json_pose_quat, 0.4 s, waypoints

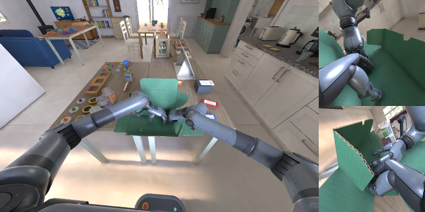R 571 -63 842, 39 -2 -92, 11 99 3, 0, tips 18 38 123, 24 53 124, 6 52 124, -13 52 121. L 557 47 839, -1 -1 -100, -5 100 -1, 67, tips 18 -3 123, 27 -86 125, 6 -87 125, -16 -86 121. Base. Head 4 45. Camera 126 5 1421, 70 5 -71, 7 -100 0
{"right": {"position": [0.571, -0.063, 0.842], "rotation": [0.197, 0.059, 0.979, 0.003], "gripper": 0.000, "thumb": [0.018, 0.038, 0.123], "index": [0.024, 0.053, 0.124], "middle": [0.006, 0.052, 0.124], "ring": [-0.013, 0.052, 0.121]}, "left": {"position": [0.557, 0.047, 0.839], "rotation": [0.003, 0.025, -1.000, 0.007], "gripper": 0.067, "thumb": [0.018, -0.003, 0.123], "index": [0.027, -0.086, 0.125], "middle": [0.006, -0.087, 0.125], "ring": [-0.016, -0.086, 0.121]}, "base": [0.000, 0.000, 0.000], "head": [0.069, 0.792]}

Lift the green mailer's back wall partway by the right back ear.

{"right": {"position": [0.586, -0.064, 0.859], "rotation": [0.127, 0.059, 0.990, -0.006], "thumb": [0.022, 0.072, 0.105], "index": [0.022, 0.033, 0.114], "middle": [0.006, 0.042, 0.119], "ring": [-0.013, 0.046, 0.118]}, "left": {"position": [0.555, 0.050, 0.822], "rotation": [0.010, 0.024, -1.000, 0.014], "gripper": 0.052, "thumb": [0.016, -0.010, 0.124], "middle": [0.006, -0.084, 0.125]}, "base": [0.000, 0.000, -0.001], "head": [0.067, 0.794]}
